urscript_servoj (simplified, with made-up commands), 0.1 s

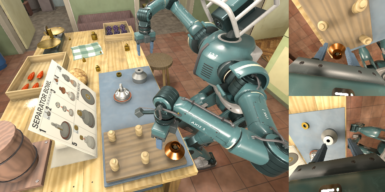R joints 135 46 -117 110 120 -88 132, 400 -201 188, 1 0 -100, -97 -25 -1, 68. L joints 105 73 -88 110 99 -104 6, 398 359 134, 0 1 -100, -53 -85 -1, 57. Torso joints 246. Base. Camera 486 682 676, -6 -72 -69, -99 11 -3
right: servoj([2.3621, 0.8080, -2.0375, 1.9219, 2.1025, -1.5301, 2.2996])
right: rq_move(98)
left: servoj([1.8300, 1.2759, -1.5433, 1.9147, 1.7302, -1.8091, 0.1042])
left: rq_move(123)
set_torso([0.246])
set_base([0.000, 0.000, 0.0000])

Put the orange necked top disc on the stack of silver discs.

left: servoj([1.8339, 1.3614, -1.5256, 2.0021, 1.7441, -1.8265, 0.1108])
set_base([0.000, 0.000, 0.0001])
